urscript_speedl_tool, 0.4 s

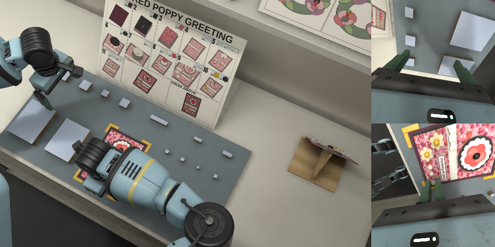R -202 1068 311, 0 100 0, 47 0 88, 10. L -354 1007 569, 0 100 0, -48 0 -88, 110. Base. Camera 1107, 0 91 42, 100 0 0

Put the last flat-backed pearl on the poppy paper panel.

speedl(in_tool([0.000, 0.000, 0.045, 0.00, 0.00, 0.00]), a=5) # right
rq_move(235) # right
speedl(in_tool([0.000, 0.000, 0.000, 0.00, 0.00, 0.00]), a=5) # left
rq_move(0) # left
set_base([0.000, 0.000, 0.000])
